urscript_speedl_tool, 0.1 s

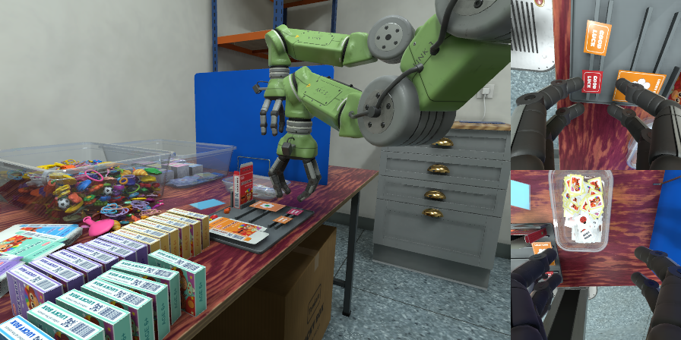R 70 68 949, 0 100 0, 52 0 85, 93, tips 18 -55 147, 18 55 147, -18 55 147, -18 -55 147. L 98 208 737, -3 100 5, -89 -5 44, 37, tips 18 31 146, 18 -22 145, -18 -22 146, -18 23 145. Base. Camera 269, 0 20 98, 100 -1 0

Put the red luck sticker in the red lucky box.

speedl(in_tool([0.000, 0.000, 0.000, 0.00, 0.00, 0.00]), a=5) # right
rq_move(65) # right
set_thumb([0.000, 0.000, 0.000]) # right
set_index([0.000, 0.000, 0.000]) # right
set_middle([0.000, 0.000, 0.000]) # right
set_ring([0.000, 0.000, 0.000]) # right
speedl(in_tool([0.000, -0.001, 0.006, 0.03, 0.02, 0.08]), a=5) # left
rq_move(205) # left
set_thumb([0.000, -0.080, -0.027]) # left
set_index([0.000, 0.144, -0.043]) # left
set_middle([0.000, 0.145, -0.043]) # left
set_ring([0.000, -0.150, -0.043]) # left
set_base([0.000, 0.000, 0.00])
